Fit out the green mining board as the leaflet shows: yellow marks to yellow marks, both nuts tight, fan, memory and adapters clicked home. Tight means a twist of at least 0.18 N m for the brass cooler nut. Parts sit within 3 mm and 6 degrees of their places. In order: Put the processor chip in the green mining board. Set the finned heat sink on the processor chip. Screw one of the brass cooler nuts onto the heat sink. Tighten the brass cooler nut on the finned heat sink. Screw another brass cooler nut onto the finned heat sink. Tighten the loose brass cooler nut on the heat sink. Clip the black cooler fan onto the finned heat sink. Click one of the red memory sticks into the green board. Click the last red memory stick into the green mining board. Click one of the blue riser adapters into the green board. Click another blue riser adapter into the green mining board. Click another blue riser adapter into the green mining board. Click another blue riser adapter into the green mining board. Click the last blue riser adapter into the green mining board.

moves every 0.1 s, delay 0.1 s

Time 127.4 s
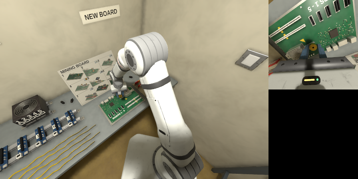C551 R473664365500600500404500472031e509538312 E511551

R500500499500550500500
R500500499500560500500
R500500499500562500500
R500500499500562500500
R499500499500562500500
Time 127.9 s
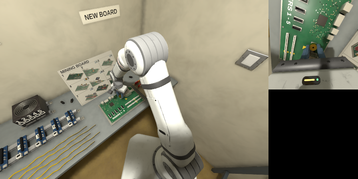C551 R473664365500600500421500561026e509538312 E511551

R499500499500562501500
R499500499500562501500
R499500500500562501500
R498500500500562501500
R498500500500562501500
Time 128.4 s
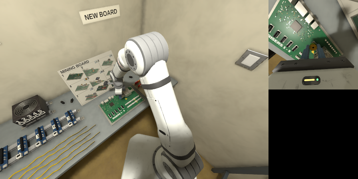C551 R473664365500600500517500599026e509538312 E511551

R498500500500562501500
R498500501500562501500
R498500501500562501500
R498500501500562501500
R499500502500562501500
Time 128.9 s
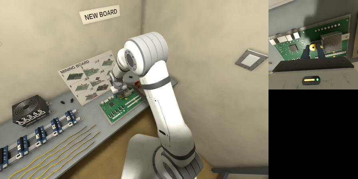C551 R473664365501600500591499541026e508538312 E511551

R499500502500562501500
R499500502500563501500
R499500502501563501500
R500500502501562501500
R500500502501562501500
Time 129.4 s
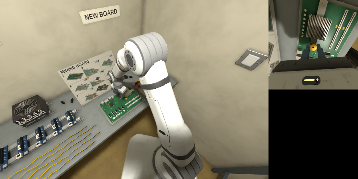C551 R473664365501600500571499430026e508538312 E511551

R500500502501562501500
R501500502501562501500
R501500501501562501500
R501500501500562500500
R501500501500558500500
